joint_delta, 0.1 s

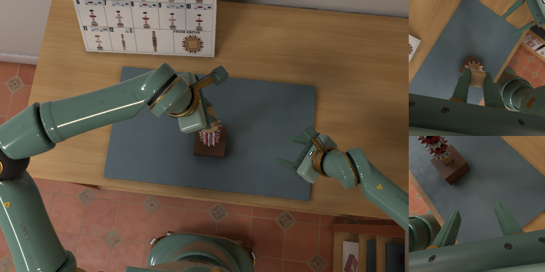R joints 106 67 -101 122 -101 58 -27, 473 -195 168, 27 51 -82, 89 -45 2, 59. L joints 136 23 -106 93 -77 79 -27, 498 15 342, 12 -35 -93, -93 -35 1, 23. Torso joints 280. Base. Camera 274 -21 1125, 21 5 -98, 13 -99 -2

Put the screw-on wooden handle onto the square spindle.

L500500500500500500502477
